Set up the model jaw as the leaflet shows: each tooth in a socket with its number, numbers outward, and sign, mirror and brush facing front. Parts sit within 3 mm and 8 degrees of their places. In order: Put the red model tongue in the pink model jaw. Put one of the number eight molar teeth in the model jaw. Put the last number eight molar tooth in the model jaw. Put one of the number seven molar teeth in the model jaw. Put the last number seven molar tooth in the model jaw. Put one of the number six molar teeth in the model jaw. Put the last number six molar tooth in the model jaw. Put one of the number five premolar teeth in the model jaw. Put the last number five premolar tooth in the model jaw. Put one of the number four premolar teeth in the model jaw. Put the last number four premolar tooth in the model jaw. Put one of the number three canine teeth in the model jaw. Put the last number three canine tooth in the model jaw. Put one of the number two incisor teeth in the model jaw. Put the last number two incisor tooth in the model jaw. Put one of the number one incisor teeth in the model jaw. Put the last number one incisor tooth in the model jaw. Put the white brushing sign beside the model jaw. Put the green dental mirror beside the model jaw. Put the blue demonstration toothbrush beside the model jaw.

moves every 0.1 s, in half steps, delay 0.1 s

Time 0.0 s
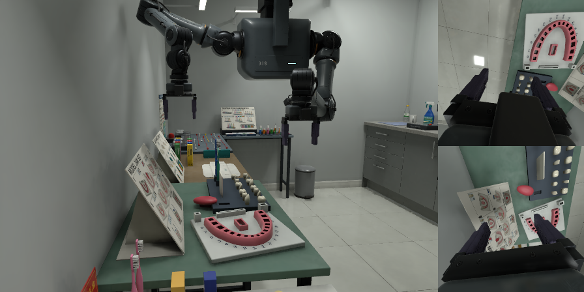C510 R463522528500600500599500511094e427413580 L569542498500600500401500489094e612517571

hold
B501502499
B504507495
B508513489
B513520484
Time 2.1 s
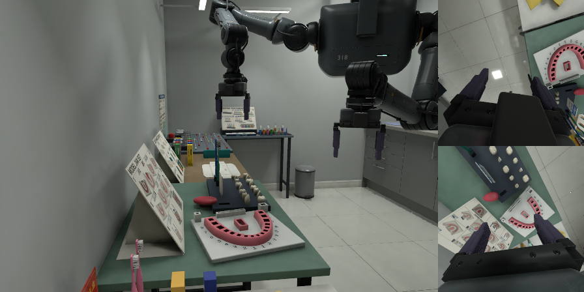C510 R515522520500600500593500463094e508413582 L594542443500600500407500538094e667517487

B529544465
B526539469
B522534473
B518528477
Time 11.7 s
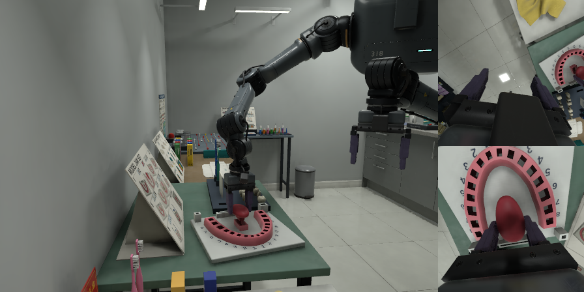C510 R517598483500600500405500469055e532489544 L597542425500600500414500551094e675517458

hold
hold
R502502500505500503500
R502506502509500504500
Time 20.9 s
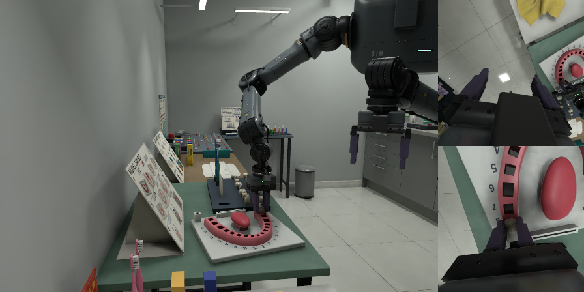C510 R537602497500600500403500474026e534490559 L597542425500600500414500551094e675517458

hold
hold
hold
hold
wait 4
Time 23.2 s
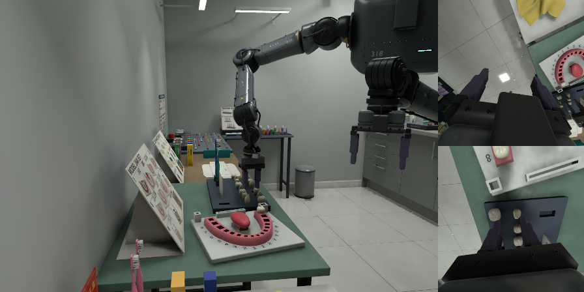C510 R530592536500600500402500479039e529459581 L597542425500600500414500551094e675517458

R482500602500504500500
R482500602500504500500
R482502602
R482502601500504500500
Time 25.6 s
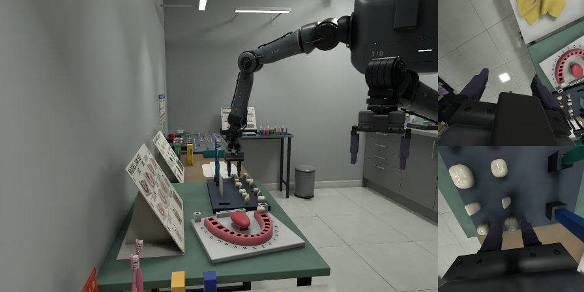C510 R518605614500600500401500489039e536465589 L597542425500600500414500551094e675517458

hold
hold
hold
hold
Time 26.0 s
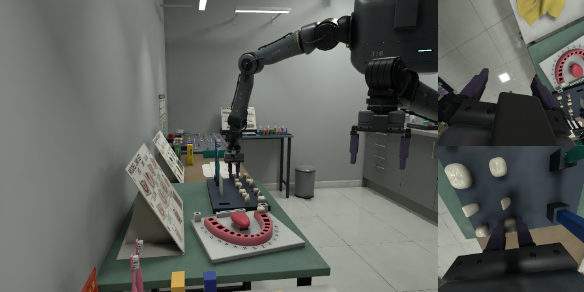C510 R518605614500600501401500489026e536465589 L597542425500600500414500551094e675517458

hold
R500468500
R500436498500502500500
R497430488500514498500
R501440475500528498500
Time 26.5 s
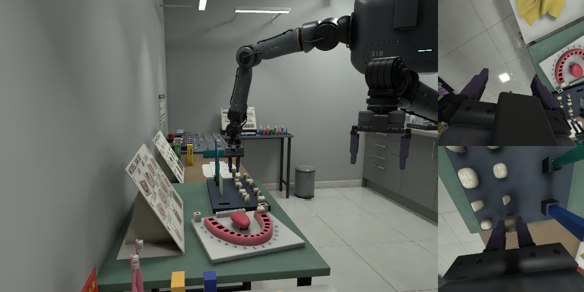C510 R517594613500600501400500493026e532454588 L597542425500600500414500551094e675517458

R501456459500534498500
R499470449500534500500
R499484441500536500500
R498492439500536500500
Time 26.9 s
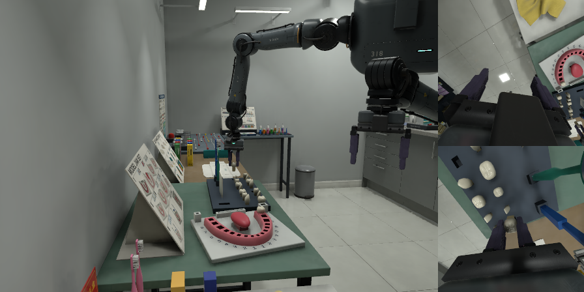C510 R517587602500600501402500520026e529444584 L597542425500600500414500551094e675517458

R498496439500536500500
R498500439500536498500
R498502439500536498500
R498500439500536500500
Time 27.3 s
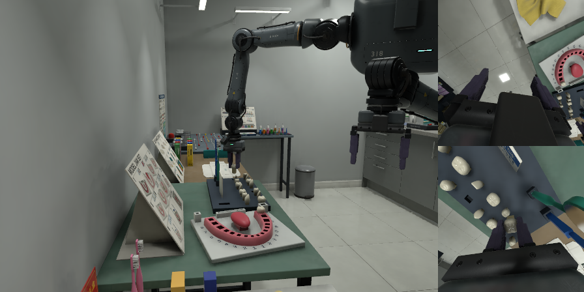C510 R517587589501600500412501547026e529442583 L597542425500600500414500551094e675517458

R498500439500536500500
R498502439500536500500
R498502437500536500500
R498502439500536500500
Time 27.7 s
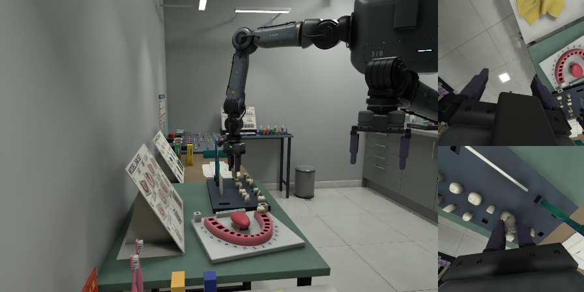C510 R516587575501600500429501570026e529443583 L597542425500600500414500551094e675517458

R500502438500536500500
R500502438500536500500
R498502439500536500500
R498502439500536500500
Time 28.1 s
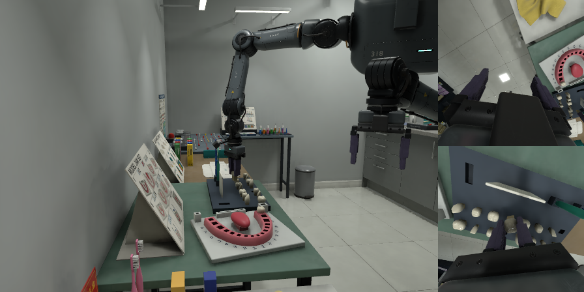C510 R516587561501600500451501587026e529446583 L597542425500600500414500551094e675517458

R498502437500536500500
R498502439500536500500
R498502439500536500500
R498502439500536500500
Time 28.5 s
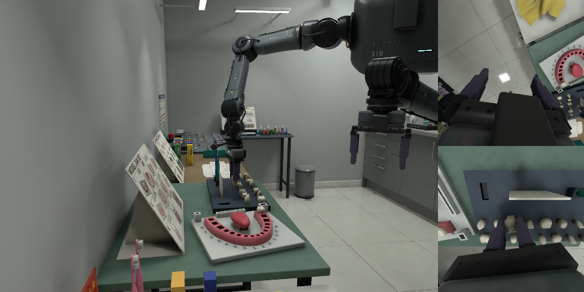C510 R516588547501600500478501597026e529452582 L597542425500600500414500551094e675517458

R496500437500536500500
R494500440500536500500
R490502439500536500500
R488502439500536500500
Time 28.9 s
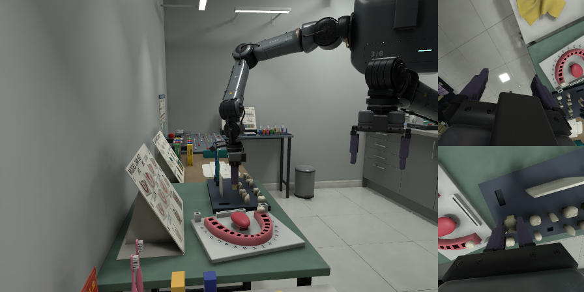C510 R514588533501600499506501600026e529461579 L597542425500600500414500551094e675517458

R488502439500536500500e498538474
R487502442502534500500
R482502440500534500500
R482502440500536500500
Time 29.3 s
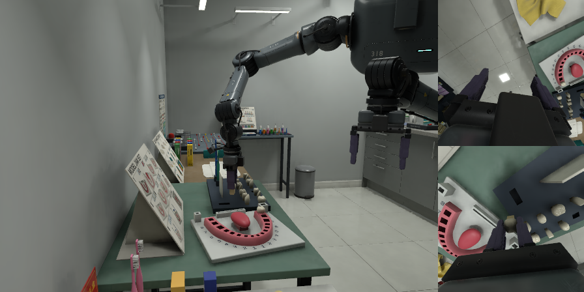C510 R511589520501600499533500594026e529470573 L597542425500600500414500550094e675517458

R478500441500536500500
R477502444500536500500
R473502445500536500500
R473502447500536502500
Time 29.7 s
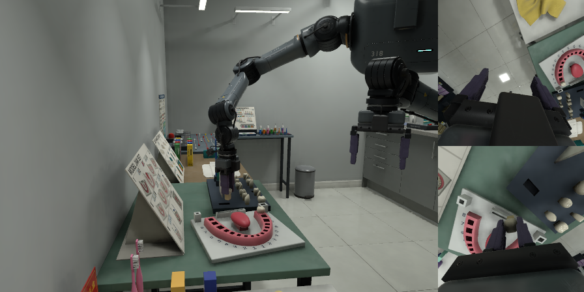C510 R506589507501600499558500581026e529478564 L597542425500600500414500551094e675517458

R471500445500536502500
R471500447500536500500
R471502445500536500500
R471502445500536500500
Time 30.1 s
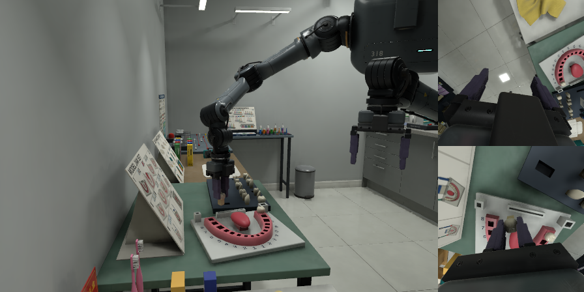C510 R499589495500600499579501562026e530485553 L597542425500600500414500551094e675517458

R471506445500536500500
R472510449500534500500
R479522462500526502500
R486532476500516502500
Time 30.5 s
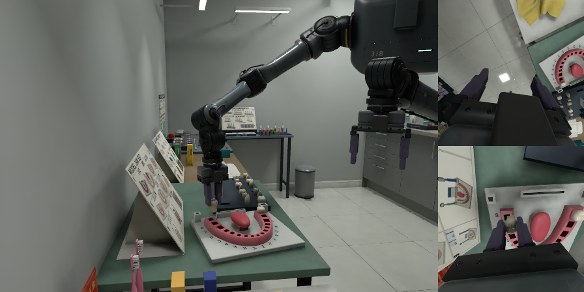C510 R493592484500600499592500540026e532489538 L597542425500600500414500550094e675517458

R494524491
hold
hold
hold
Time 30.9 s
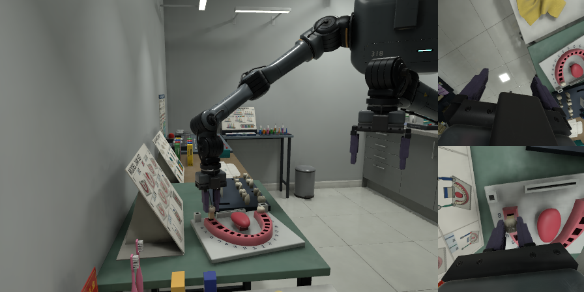C510 R492595483500600499593501538026e533490534 L597542425500600500414500551094e675517458

R500504500
R498510500
R498516498
R500524498
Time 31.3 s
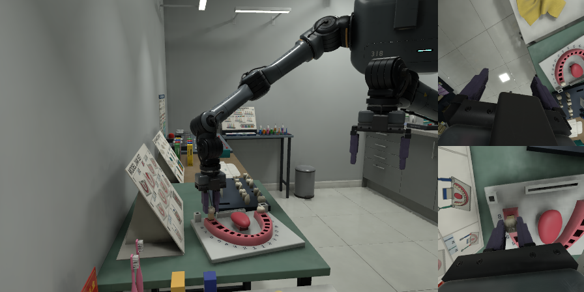C510 R492597483500600499593500538026e534491532 L597542425500600500414500551094e675517458

R500528500
R500528500
R500516500
hold
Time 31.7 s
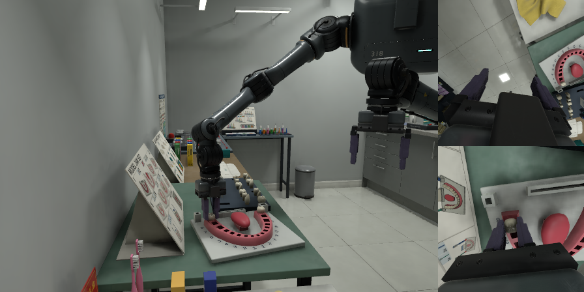C510 R492602483500600499593501538026e536493528 L597542425500600500414500550094e675517458

hold
R500502500500502500515
R500502500500502500513
hold
hold
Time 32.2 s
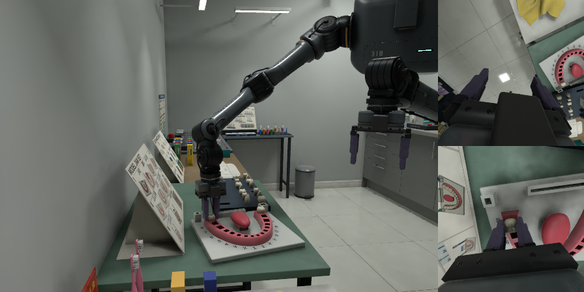C510 R492602483500600499593501537033e536493528 L597542425500600500414500551094e675517458

hold
hold
hold
hold
R500470502500496500500
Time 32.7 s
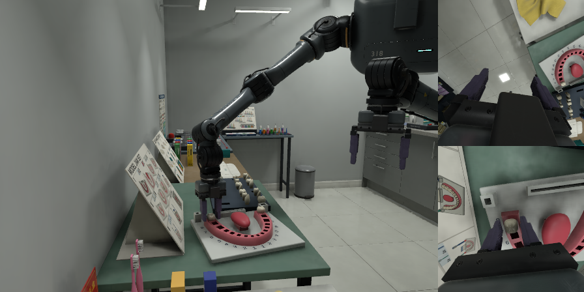C510 R492603483500600499593501537039e536493528 L597542425500600500414500551094e675517458

R500442502500490500500
R500436510500480500500
R505442513502470500500
R509446521502464500500
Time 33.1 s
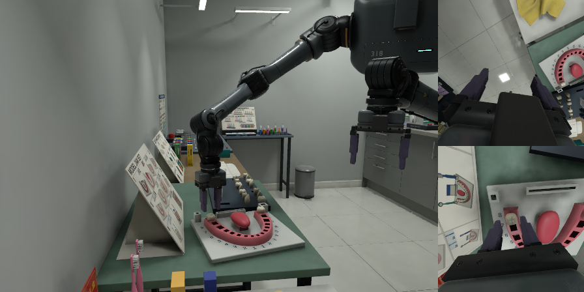C510 R493591484500600499588501548039e531488539 L597542425500600500414500551094e675517458

R511452528500462498504
R515464540500462498500
R518474545500464500500
R521484548500464500500
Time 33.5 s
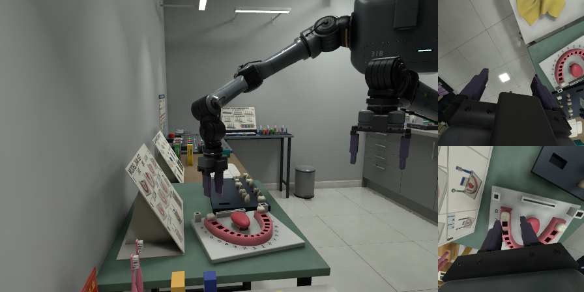C510 R495581491500600499571501571039e528481552 L597542425500600500414500551094e675517458

R520490551500464500500
R520498553500464498500
R520504553500462498500
R520506553500462500500
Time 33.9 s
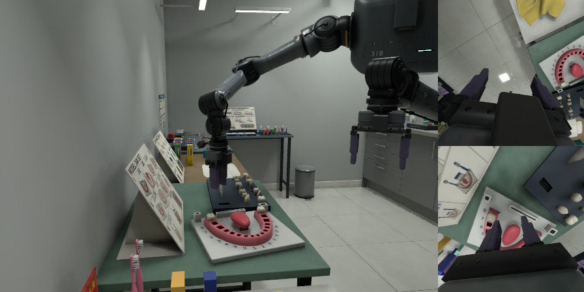C510 R500580503500600499548501588043e527475563 L597542425500600500414500551094e675517458

R520508553500464500500
R520508551500464500500
R520508553500464500500
R520508553500464500500
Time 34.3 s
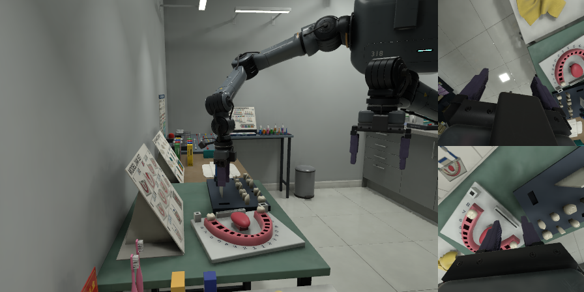C510 R505581514500600499520501598043e528468572 L597542425500600500414500551094e675517458

R520506553500464500500
R520506553500464500500
R520508553500464500500
R522508552500462500500
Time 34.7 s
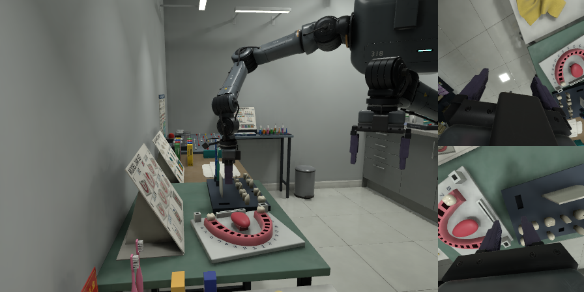C510 R509583526500600500492500600043e528460577 L597542425500600500414500551094e675517458

R522508550500464500500
R520508553500464500500
R520508553500464500500
R520508553500464500500
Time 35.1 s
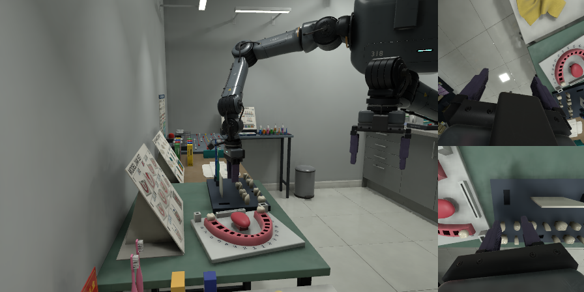C510 R514585538500600500464500593043e528454581 L597542425500600500414500551094e675517458

R520508553500462500500
R520506553500462500500
R520506553500464500500
R520508553500464500500
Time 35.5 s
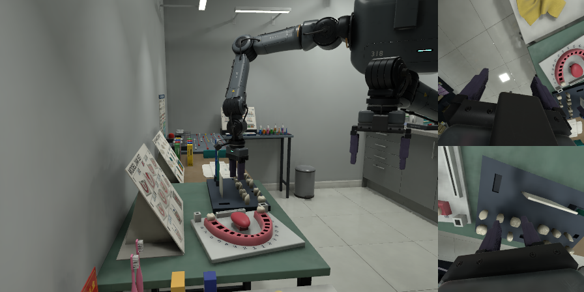C510 R519586550500600500438500579043e529449582 L597542425500600500414500551094e675517458

R520508553500464500500
R520508553500464500500
R520508553500464500500
R520508553500464500500
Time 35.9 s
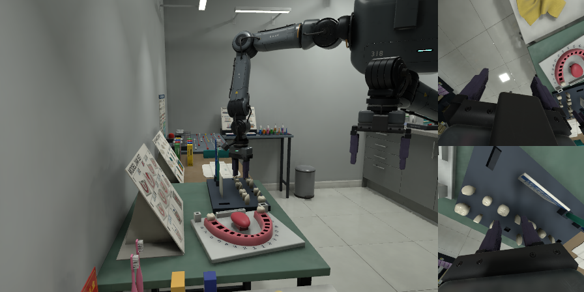C510 R524588562500600500419500558043e529446583 L597542425500600500414500551094e675517458

R520508553500464500500
R520508553500462500500
R520506551500462500500
R522506552500464500500
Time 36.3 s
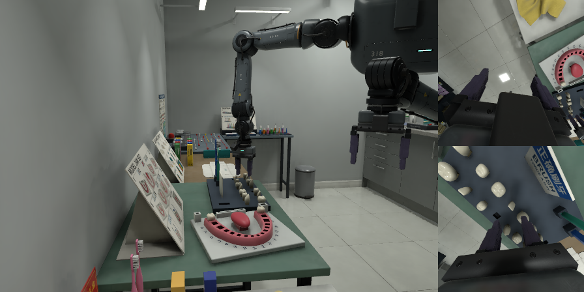C510 R528590574500600500405500532043e529445584 L597542425500600500414500551094e675517458

R522508552500464500500
R520510553500464500500
R520514551500464500500
R518522545500468500500
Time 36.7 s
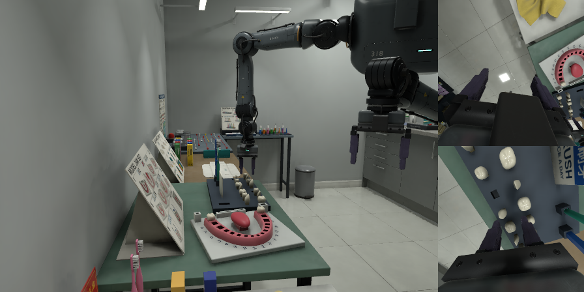C510 R533592585500600500400500505043e530447585 L597542425500600500414500551094e675517458

R514526536500476500500
R509516523500486500500
hold
hold
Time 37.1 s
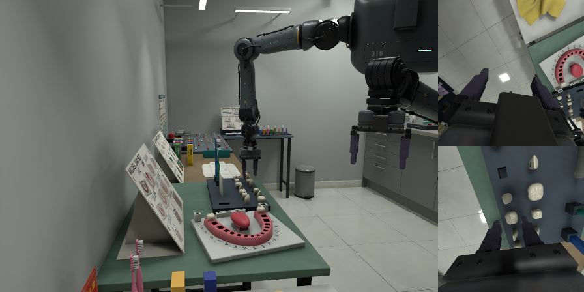C510 R536596592500600500401500489043e531451586 L597542425500600500414500551094e675517458

R500502498
R500504498
R500522498
R498540498
